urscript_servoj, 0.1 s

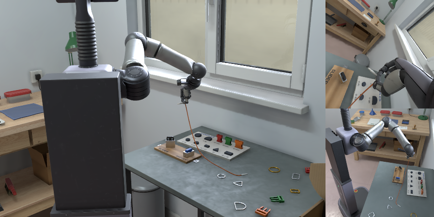R joints 115 -6 -65 109 -75 81 64, 431 -368 223, -3 10 -99, 97 25 -1, 0, tips 14 34 91, 16 44 93, 5 38 53, -9 37 47. Torso joints 827. Base. Camera -1234 -214 742, 95 -3 -31, -4 -100 -2
servoj([2.0048, -0.0997, -1.1272, 1.8974, -1.3116, 1.4222, 1.1202])
rq_move(255)
set_thumb([0.014, 0.034, 0.091])
set_index([0.016, 0.044, 0.093])
set_middle([0.005, 0.038, 0.053])
set_ring([-0.009, 0.037, 0.047])
set_torso([0.827])
set_base([0.000, 0.000, 0.0000])

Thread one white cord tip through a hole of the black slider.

servoj([1.9012, -0.1128, -1.0104, 1.7601, -1.2454, 1.3688, 1.1063])
rq_move(253)
set_thumb([0.019, 0.059, 0.069])
set_index([0.022, 0.020, 0.069])
set_base([0.000, 0.000, 0.0001])
